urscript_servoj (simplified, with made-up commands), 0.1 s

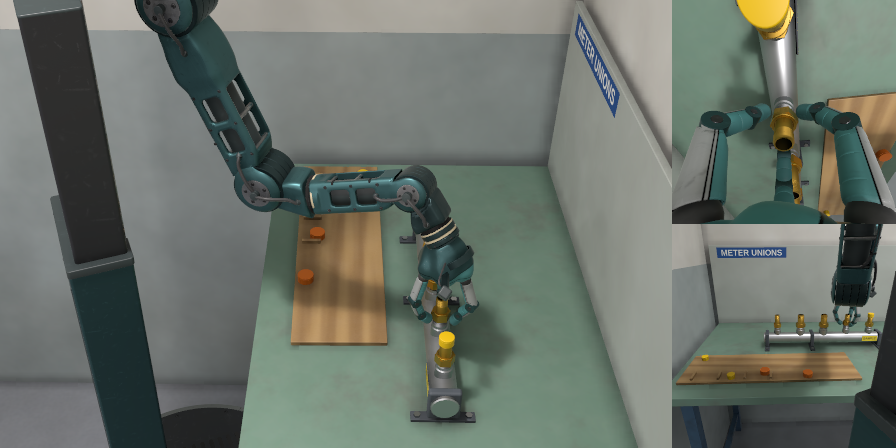R joints 39 16 89 -13 -67 -160, 422 -306 932, 0 0 -100, -53 85 0, 35, tips 0 -27 152, 22 13 153, -22 13 153. Torso joints 811. Base. Camera -159 -1288 1960, 29 75 -60, 93 -36 0
servoj([0.6802, 0.2851, 1.5511, -0.2300, -1.1762, -2.7890])
rq_move(194)
set_thumb([0.000, -0.027, 0.152])
set_index([0.022, 0.013, 0.153])
set_middle([-0.022, 0.013, 0.153])
set_torso([0.811])
set_base([0.000, 0.000, 0.0000])

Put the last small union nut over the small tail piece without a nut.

servoj([0.6591, 0.2957, 1.5385, -0.3207, -1.2119, -2.6455])
rq_move(202)
set_thumb([0.000, -0.029, 0.152])
set_index([0.017, 0.010, 0.153])
set_middle([-0.018, 0.010, 0.153])
set_base([0.000, 0.000, -0.0004])
